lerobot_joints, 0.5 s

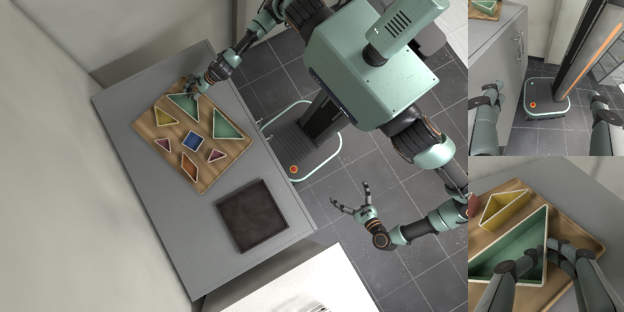R joints -26 33 109 -4 -45 146, 439 -437 31, 66 -28 -70, -46 -88 -8, 1, tips 0 -10 146, 12 8 147, -12 8 147. L joints -43 60 95 117 -76 -30, 164 328 49, -21 -82 -53, -98 16 14, 126, tips 0 75 145, 12 -74 147, -12 -74 147. Torso joints 779. Base. Camera 592 96 1393, -11 -13 -99, -79 61 0
{"right_j1.pos": -25.5, "right_j2.pos": 32.8, "right_j3.pos": 108.7, "right_j4.pos": -3.6, "right_j5.pos": -45.3, "right_j6.pos": 145.9, "right_grip.pos": 1, "right_thumb_x.pos": 0.0, "right_thumb_y.pos": -9.7, "right_thumb_z.pos": 146.3, "right_index_x.pos": 11.5, "right_index_y.pos": 8.5, "right_index_z.pos": 147.2, "right_middle_x.pos": -11.5, "right_middle_y.pos": 7.9, "right_middle_z.pos": 147.1, "left_j1.pos": -43.3, "left_j2.pos": 60.5, "left_j3.pos": 94.7, "left_j4.pos": 116.8, "left_j5.pos": -75.6, "left_j6.pos": -30.2, "left_grip.pos": 100, "left_thumb_x.pos": 0.0, "left_thumb_y.pos": 75.1, "left_thumb_z.pos": 145.4, "left_index_x.pos": 11.5, "left_index_y.pos": -74.1, "left_index_z.pos": 146.5, "left_middle_x.pos": -11.5, "left_middle_y.pos": -74.1, "left_middle_z.pos": 146.5, "t1.pos": 779.0, "forward.pos": 0.0, "left.pos": 0.0, "turn_left.pos": 0.0}

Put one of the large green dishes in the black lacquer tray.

{"right_j1.pos": -27.3, "right_j2.pos": 38.8, "right_j3.pos": 115.0, "right_j4.pos": -0.7, "right_j5.pos": -50.0, "right_j6.pos": 149.4, "right_grip.pos": 0, "right_thumb_x.pos": 0.0, "right_thumb_y.pos": 21.8, "right_thumb_z.pos": 124.4, "right_index_x.pos": 11.5, "right_index_y.pos": -16.9, "right_index_z.pos": 132.0, "right_middle_x.pos": -11.5, "right_middle_y.pos": -16.1, "right_middle_z.pos": 132.7, "left_j1.pos": -43.3, "left_j2.pos": 60.5, "left_j3.pos": 94.7, "left_j4.pos": 116.8, "left_j5.pos": -75.6, "left_j6.pos": -30.2, "left_grip.pos": 100, "left_thumb_x.pos": 0.0, "left_thumb_y.pos": 75.2, "left_thumb_z.pos": 145.4, "left_index_x.pos": 11.5, "left_index_y.pos": -74.1, "left_index_z.pos": 146.5, "left_middle_x.pos": -11.5, "left_middle_y.pos": -74.1, "left_middle_z.pos": 146.5, "t1.pos": 779.0, "forward.pos": 0.1, "left.pos": -0.1, "turn_left.pos": 0.0}
